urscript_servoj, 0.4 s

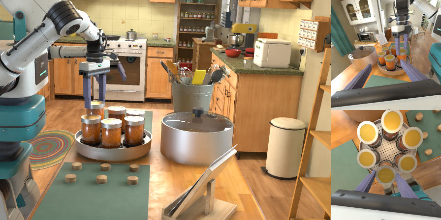R joints 132 10 -109 105 129 -73 116, 342 7 170, 0 0 -100, -57 -82 0, 72. L joints 112 98 -106 119 -29 56 -68, 391 228 231, 29 -89 -34, -95 -31 0, 108. Torso joints 388. Camera 496 -1515 561, 8 96 -26, 100 -7 5
servoj([2.3086, 0.1819, -1.9027, 1.8348, 2.2552, -1.2678, 2.0309]) # right
rq_move(111) # right
servoj([1.9489, 1.7040, -1.8561, 2.0761, -0.5043, 0.9721, -1.1820]) # left
rq_move(41) # left
set_torso([0.388])

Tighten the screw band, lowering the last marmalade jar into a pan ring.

servoj([2.2932, 0.1823, -1.9023, 1.8430, 2.2376, -1.2620, 1.9999]) # right
rq_move(129) # right
servoj([1.9474, 1.7043, -1.8576, 2.0786, -0.5043, 0.9681, -1.1836]) # left
